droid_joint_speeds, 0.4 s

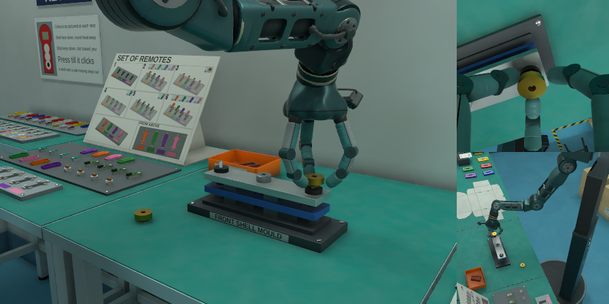R joints -29 22 69 28 -74 118, 454 247 99, 0 -12 -99, -5 -99 12, 34, tips 0 -26 150, 23 13 151, -20 12 150. Torso joints 834. Base. Camera 250 -390 313, 10 96 -25, 99 -11 0

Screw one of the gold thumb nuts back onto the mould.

[0.01, 0.29, -0.49, 0.07, -0.87, -1.77, 0.76, 0.000, -0.003, 0.003, 0.000, 0.000, 0.000, -0.008, 0.006, 0.002, 0.000, 0.000, 0.000, 0.000]
